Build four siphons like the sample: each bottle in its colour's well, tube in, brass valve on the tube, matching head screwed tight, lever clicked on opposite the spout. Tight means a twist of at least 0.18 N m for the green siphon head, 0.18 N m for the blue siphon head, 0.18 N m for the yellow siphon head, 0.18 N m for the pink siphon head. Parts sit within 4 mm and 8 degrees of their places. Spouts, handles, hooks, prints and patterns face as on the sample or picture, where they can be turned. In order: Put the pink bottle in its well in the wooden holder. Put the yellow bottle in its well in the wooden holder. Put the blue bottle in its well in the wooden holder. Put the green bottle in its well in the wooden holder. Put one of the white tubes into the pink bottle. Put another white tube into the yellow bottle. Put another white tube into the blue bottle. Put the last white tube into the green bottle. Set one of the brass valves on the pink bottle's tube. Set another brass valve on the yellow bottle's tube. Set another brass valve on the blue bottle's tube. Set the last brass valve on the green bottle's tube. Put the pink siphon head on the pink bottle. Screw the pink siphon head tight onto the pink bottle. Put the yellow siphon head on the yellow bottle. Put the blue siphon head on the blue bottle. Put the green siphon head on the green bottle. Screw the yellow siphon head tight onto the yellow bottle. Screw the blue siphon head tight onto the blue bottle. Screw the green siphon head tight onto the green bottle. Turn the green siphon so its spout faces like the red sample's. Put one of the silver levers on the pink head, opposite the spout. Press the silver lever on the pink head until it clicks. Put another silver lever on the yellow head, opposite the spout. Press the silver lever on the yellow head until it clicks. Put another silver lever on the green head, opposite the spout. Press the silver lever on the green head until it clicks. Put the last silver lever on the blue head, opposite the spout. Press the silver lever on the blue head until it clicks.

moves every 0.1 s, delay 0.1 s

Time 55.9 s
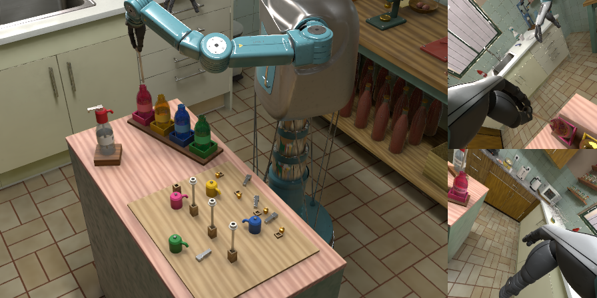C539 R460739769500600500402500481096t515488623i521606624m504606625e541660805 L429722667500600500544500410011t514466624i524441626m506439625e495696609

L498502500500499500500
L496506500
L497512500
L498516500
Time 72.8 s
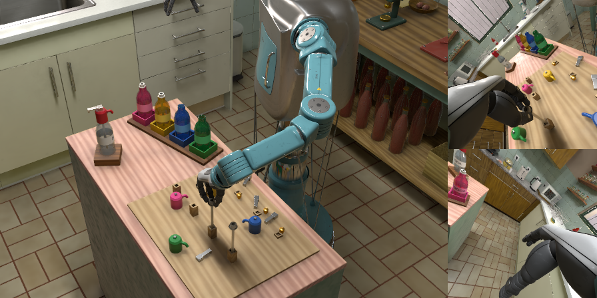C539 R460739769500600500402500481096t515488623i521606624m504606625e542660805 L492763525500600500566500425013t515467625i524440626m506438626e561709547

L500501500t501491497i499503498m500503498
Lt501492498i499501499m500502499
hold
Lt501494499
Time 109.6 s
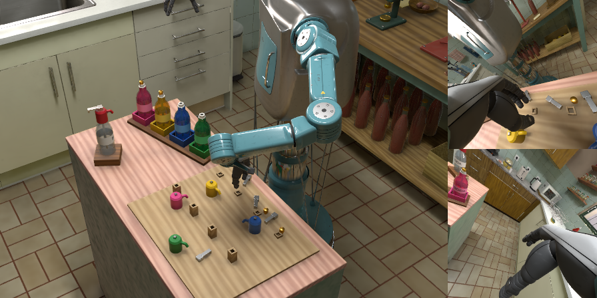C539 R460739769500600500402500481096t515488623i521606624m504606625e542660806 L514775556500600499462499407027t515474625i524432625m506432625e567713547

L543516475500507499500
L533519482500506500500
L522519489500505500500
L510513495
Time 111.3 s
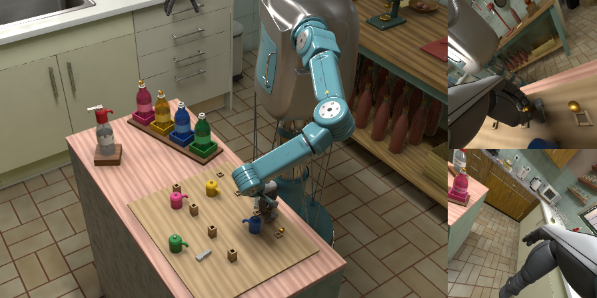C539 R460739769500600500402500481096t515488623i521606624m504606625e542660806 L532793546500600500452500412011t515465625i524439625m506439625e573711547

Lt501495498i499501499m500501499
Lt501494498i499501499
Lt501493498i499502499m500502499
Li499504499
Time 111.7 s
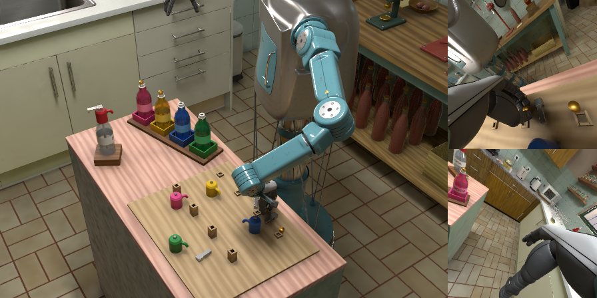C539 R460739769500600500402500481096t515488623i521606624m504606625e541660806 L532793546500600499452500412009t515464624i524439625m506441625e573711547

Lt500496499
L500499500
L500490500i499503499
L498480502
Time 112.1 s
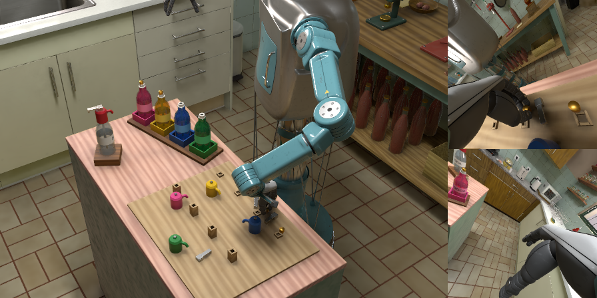C539 R460739769500600500402500481096t515488623i521606624m504606625e541660806 L532793546500600499452500412008t515464624i524440625m506442625e573711547

L492470510500497500500
L485464520500495500500
L478467530500495500500
L472473537501495500500
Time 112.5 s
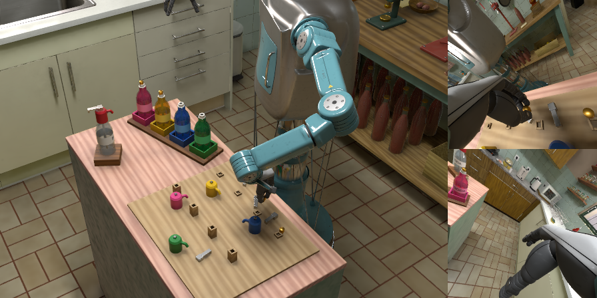C539 R460739769500600500402500481096t515488623i521606624m504606625e541660806 L528781550500600499455499411008t515464624i524440625m506442625e575705546

L469478541501494500500
L468481542501494500500t501495499
L468483542501494500500e480516502
L468483542500495500500
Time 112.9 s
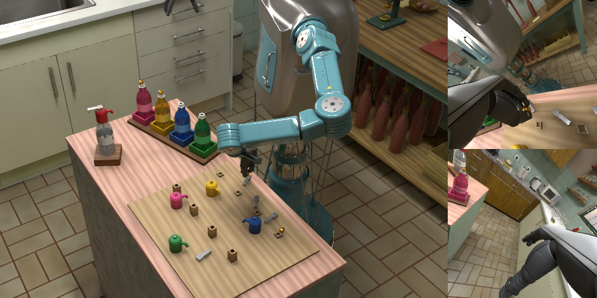C539 R460739769500600500402500481096t515488623i521606624m504606625e541660806 L516771567500600499463499407008t515464624i524440625m506442625e571708546

L468482542500495500500t500495499m500501500
L469482542501494500500
L469483542501494500500t500496499
L469483542500494500500i500503499
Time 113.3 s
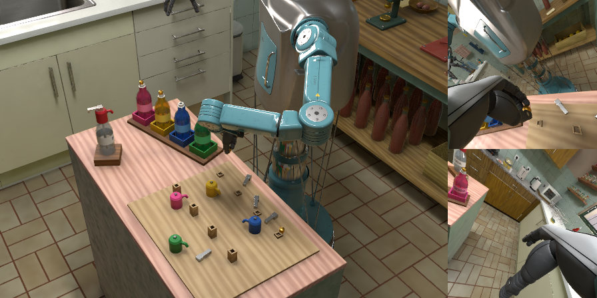C539 R460739769500600500402500481096t515488623i521606624m504606625e542660805 L502763585501600499470499405008t515464625i524440625m506441625e559716549

L468482542500494500500
L468482542501494501500
L469482542501494501500
L469482542500494500500
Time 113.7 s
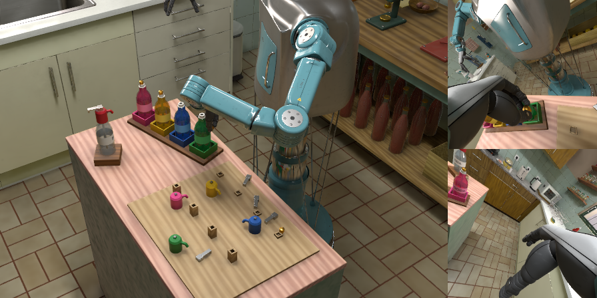C539 R460739769500600500402500481096t515488623i521606624m504606625e542660805 L490756601501600499477499403008t515464625i524440625m506441625e543722555

L468482542500495500500
L468483542500495501500
L469485542500494501500e464494526
L471488539501494500500e468493526
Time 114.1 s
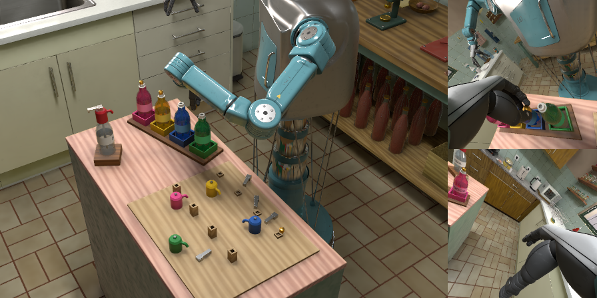C539 R460739769500600500402500481096t515488623i521606624m504606625e542660805 L475748622501600499486499401008t515464625i524440625m506441625e526723565

L478498530501496500500
L485507519500497501500t501495499m500502499
L493506509
L498502502t501496499
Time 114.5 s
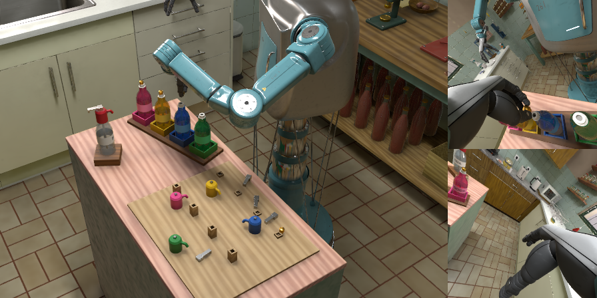C539 R460739769500600500402500481096t515488623i521606624m504606625e541660806 L465746635501600499493499400008t515464625i524440625m506441625e515722575

hold
hold
hold
hold
L500506500t501494498i499503499
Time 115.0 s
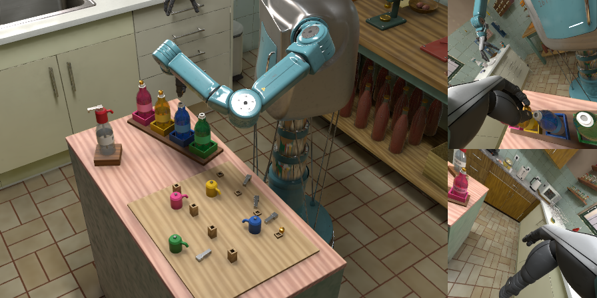C539 R460739769500600500402500481096t515488623i521606624m504606625e541660806 L465747635500600500493500400008t515464625i524440625m506441625e515722575

L499512500
L499515500i499504499
L499514500m500502499
L500511500
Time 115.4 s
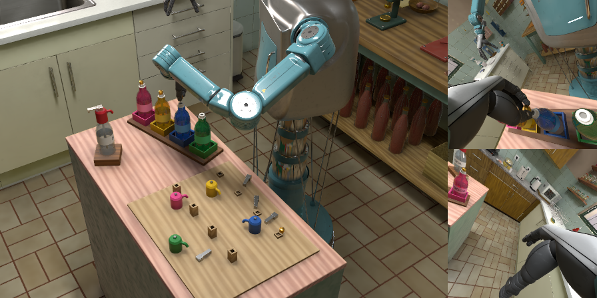C539 R460739769500600500402500481096t515488623i521606624m504606625e541660806 L465752635500600500493500400008t515463624i524440625m506441625e516724575

L500507500
L500504500
hold
L500500500
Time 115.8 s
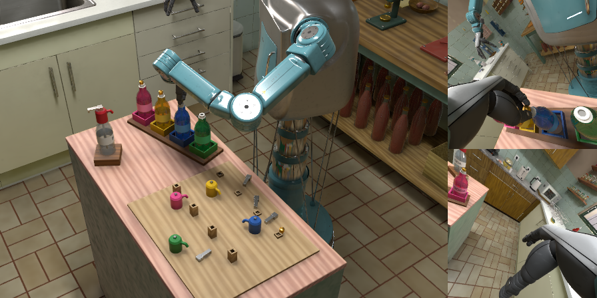C539 R460739769500600500402500481096t515488623i521606624m504606625e541660806 L465755635500600500493500400008t515463625i524440625m507442625e517726576

hold
Lt500495498i500503499
L500501500500501500500t500498500i500501500m500501500
L500502500500502500500t500501500i500499500m500499500
L500502500500501500500t500501500i500498500m500498500
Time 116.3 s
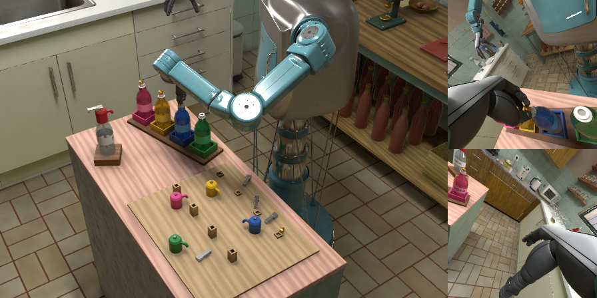C539 R460739769500600500402500481096t515488623i521606624m504606625e541660806 L465755635500600500493500400009t515464625i524439626m507441625e517726576

L500501500500499500500t500502500i500498500m500498500
Lt500503500i500497500m500497500
L500498500500499500500t500507500i500495500m500494500
L500487500t500508500i500495500m500494500
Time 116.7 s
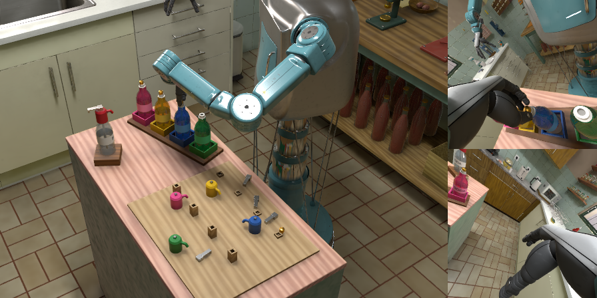C539 R460739769500600500402500481096t515488623i521606624m504606625e541660806 L465755635500600500493500400014t515467625i524436626m507438625e517726576

L502475497i500497500
L508473489500499500500m500498500
L516480479500498500500
L523492468500497500500
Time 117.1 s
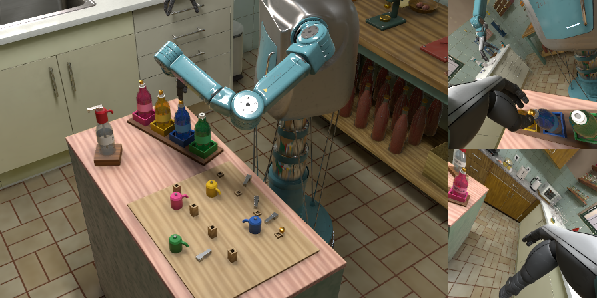C539 R460739769500600500402500481096t515488623i521606624m504606625e541660806 L467746632500600499495499400026t515474625i524433626m507433625e517723574

L529504460
L531511457500498499500
L531514457500497500500e547497470
L531515458500497500500e549493472
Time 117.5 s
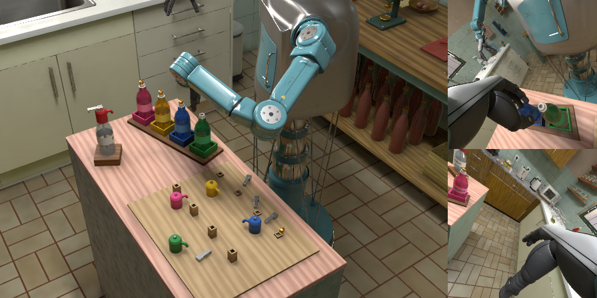C539 R460739769500600500402500481096t515488623i521606624m504606625e541660806 L479748615500600500498500400026t515474625i524433626m507433625e531723562

L531515458500497499500
L530515457500497499500
L530515457500497500500
L531515458500498500500
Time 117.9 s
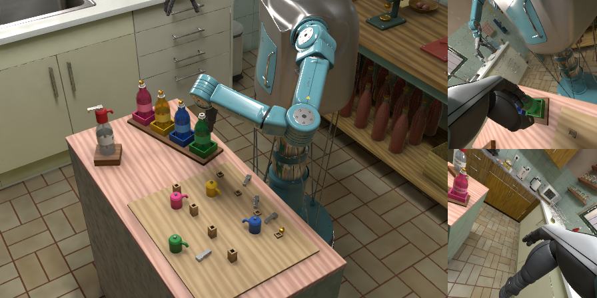C539 R460739769500600500402500481096t515488623i521606624m504606625e542660805 L492754597500600500503500400026t515474625i524433626m507433625e552719551

L531515458500498500500
L530515457500497499500
L530515457500497499500
L531515458500497500500
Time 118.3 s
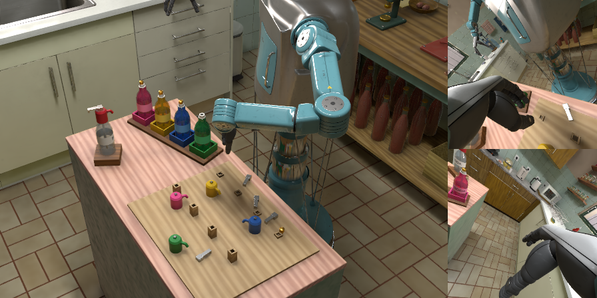C539 R460739769500600500402500481096t515488623i521606624m504606625e542660805 L505761578500600500507500400026t515474625i524433626m507433625e571707546

L531515458500497500500
L531515458
L530515457499498500500
L531515457499497500500
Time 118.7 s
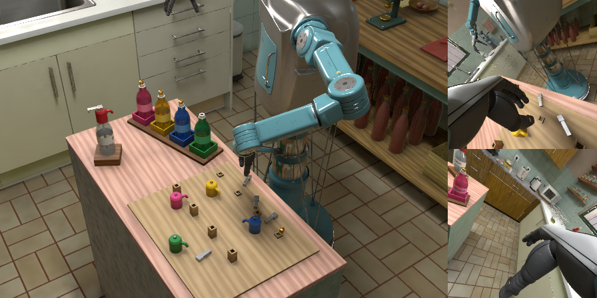C539 R460739769500600500402500481096t515488623i521606624m504606625e542660805 L518767560500600501511501401026t515474625i524433626m507433625e580693546

L531515458500497500500
L531515458500498500500
L530515458500498499500
L530517458499497499500
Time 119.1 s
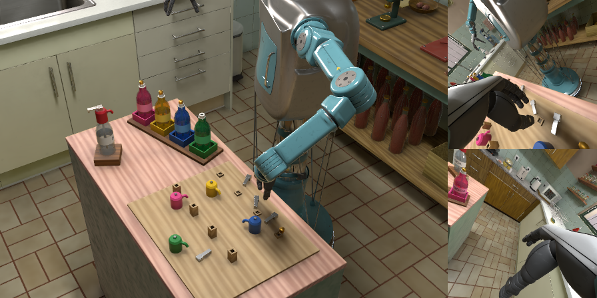C539 R460739769500600500402500481096t515488623i521606624m504606625e542660805 L531774542499600501515501401026t515474625i524433626m507433625e582688547

L528520461499497500500
L521521471
L513521482500499500500
L506514492
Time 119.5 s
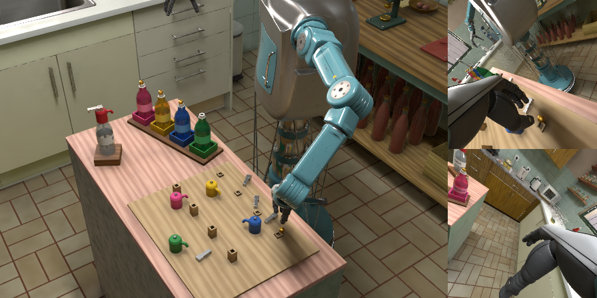C539 R460739769500600500402500481096t515488623i521606624m504606625e542660805 L542782527499600501519501402026t515474625i524433626m507433625e581695546

L502505498
L500500500499500499500
hold
hold
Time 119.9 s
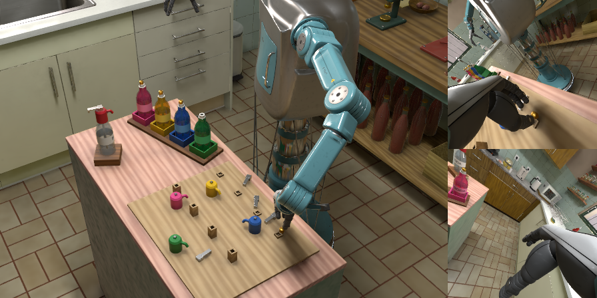C539 R460739769500600500402500481096t515488623i521606624m504606625e542660805 L543784526500600501519501402026t515474625i524433626m507433625e580698546

L499507499
L499515499499499500500
L499519500
L500518500t500495500i500503500m500503500
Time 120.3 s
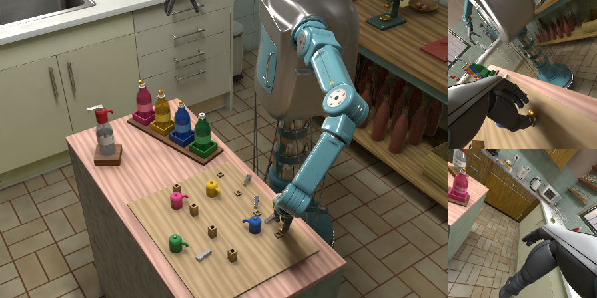C539 R460739769500600500402500481096t515488623i521606624m504606625e542660805 L542788526500600500520500402026t515474625i524433626m507433625e579700546

L500512500t500493500i500506500m500505500
L500506500
Lt500494500i500506500m500505500
L500500500t500495500i500506500m500505500
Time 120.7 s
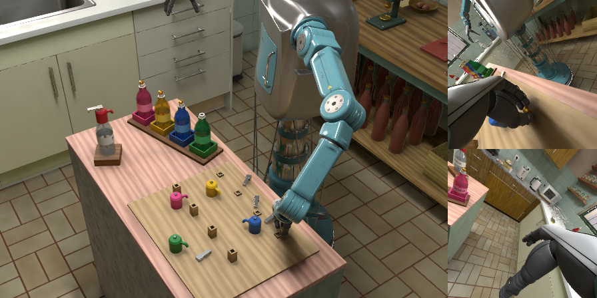C539 R460739769500600500402500481096t515488623i521606624m504606625e542660805 L542793526500600500520500402015t515468625i524438626m507438625e578705546

Lt500496500m500505500
Lt501497499i499501500m500500499
Lt501495498i499501499m500500499
Lt501493498i499503499m500502499
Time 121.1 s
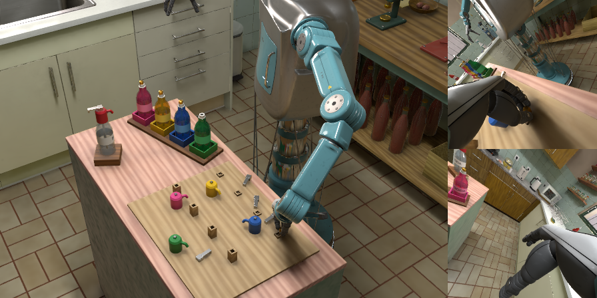C539 R460739769500600500402500481096t515488623i521606624m504606625e542660805 L542793526500600500520500402010t515466625i524441626m507441625e578705546

hold
Lt500495499i499504499
hold
L500499500
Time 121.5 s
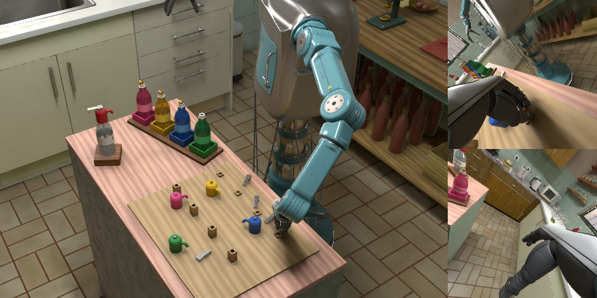C539 R460739769500600500402500481096t515488623i521606624m504606625e542660805 L542793526500600500520500402008t515464625i524441626m507441625e578705546

L499491501
L498482504
L491477515
L482475527
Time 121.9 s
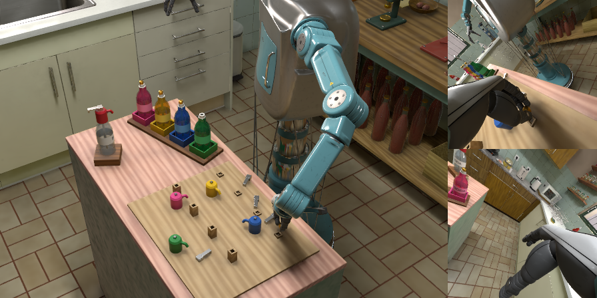C539 R460739769500600500402500481096t515488623i521606624m504606625e542660805 L542788527500600499520499402008t515465625i524441626m507441625e579701546

L476476536
L474478541
L473479543
L472479543t500494498
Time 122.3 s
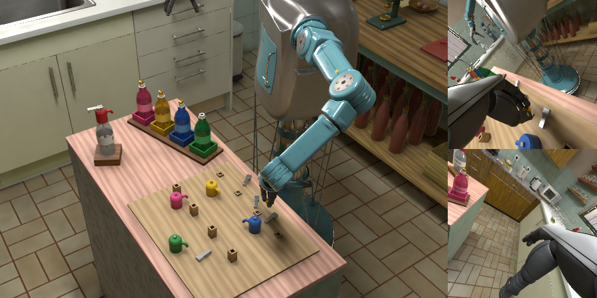C539 R460739769500600500402500481096t515488623i521606624m504606625e542660805 L531778543500600499520499402008t515465625i524441626m507441625e582690547

L472480543
L473480543
L473480543t501495499i500504499
L472480543
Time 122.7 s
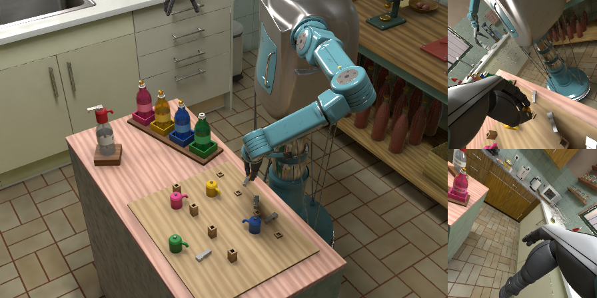C539 R460739769500600500402500481096t515488623i521606624m504606625e542660805 L520769562500600499520499402008t514464624i524441626m507441625e582687547

L472480543
L473480542
L473480543i499503499
L472480543
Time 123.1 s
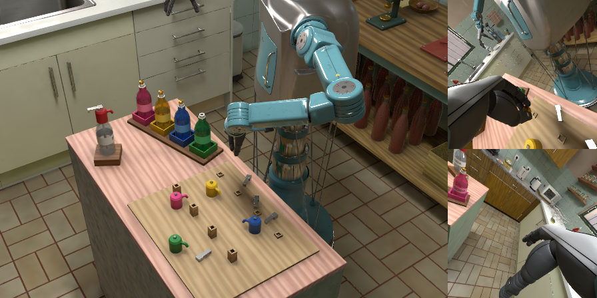C539 R460739769500600500402500481096t515488623i521606624m504606625e542660805 L508760580500600499520499402008t514465625i524442626m507441625e578695546

L472480543e467540503
L472480543
L473480543
L473480543
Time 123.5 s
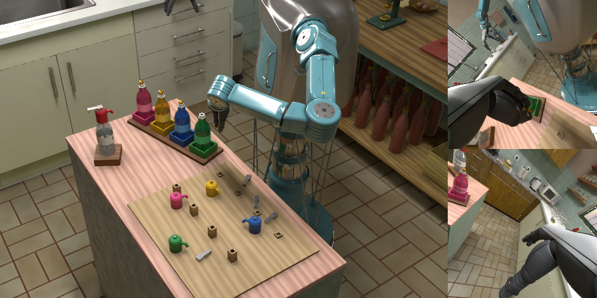C539 R460739769500600500402500481096t515488623i521606624m504606625e541660805 L498753596500600499520499402008t514465625i524442626m507441625e565712547

L473482542
L474486540
L481496531
L488505520
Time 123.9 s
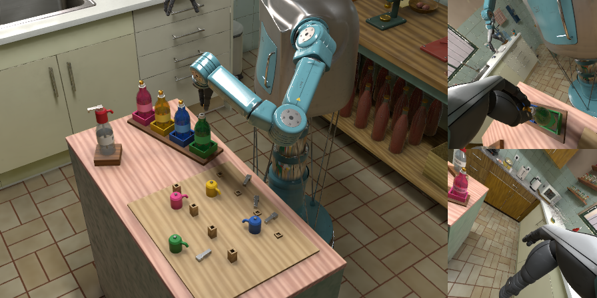C539 R460739769500600500402500481096t515488623i521606624m504606625e541660805 L485745616500600499520499402008t514465625i524442626m507441625e543722555

L495506509
hold
L500501500
hold
hold
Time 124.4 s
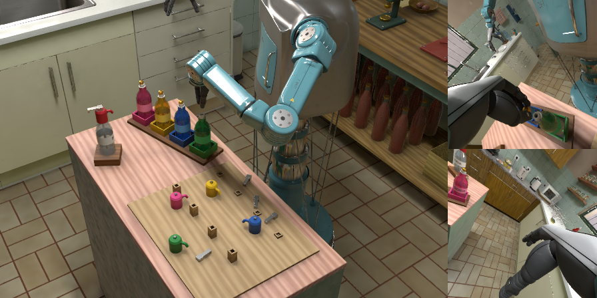C539 R460739769500600500402500481096t515488623i521606624m504606625e542660805 L483747620500600500520499402008t514465625i524442626m507441625e539724558

hold
hold
L501500499
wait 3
L499506500t502493498i499504499m499503499
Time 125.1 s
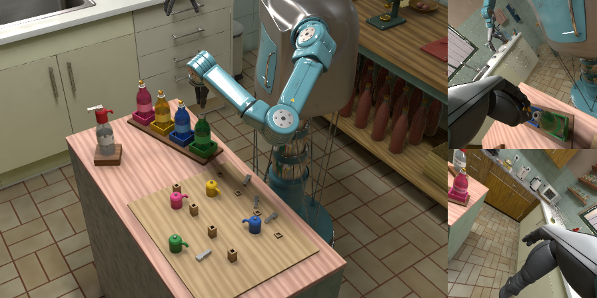C539 R460739769500600500402500481096t515488623i521606624m504606625e542660805 L483747620500600500520500402008t514465625i524442626m507441625e539724557

L498512500
L499515500t502492498
L499513500i499505498
L500511500t501493498
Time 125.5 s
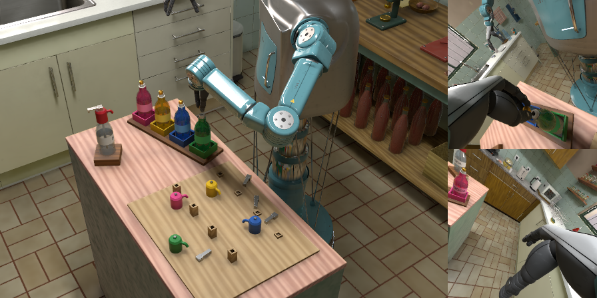C539 R460739769500600500402500481096t515488623i521606624m504606625e542660805 L483751620500600500520500402008t515464625i524442626m506442625e540725558

L500508500
hold
Lt501492498
L500500500
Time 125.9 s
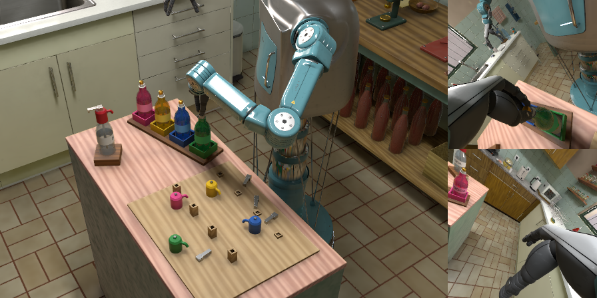C539 R460739769500600500402500481096t515488623i521606624m504606625e542660805 L483754620500600500520500402007t515464625i524442626m506442625e541727558

hold
Lt501494498i499504499
L500502500500501500500t500498500i500501500m500501500
L500503500500502500500t500501500i500499500m500499500
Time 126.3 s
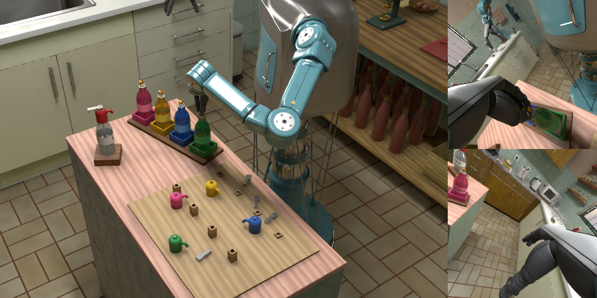C539 R460739769500600500402500481096t515488623i521606624m504606625e542660805 L483754620500600500520500402007t514464625i524442626m506442625e541727558

L500502500500501500500t500501500i500499500m500499500
L500500500500499500500t500502500i500498500m500498500
Lt500502500i500498500m500497500
L500498500500499500500t500506500i500495500m500494500
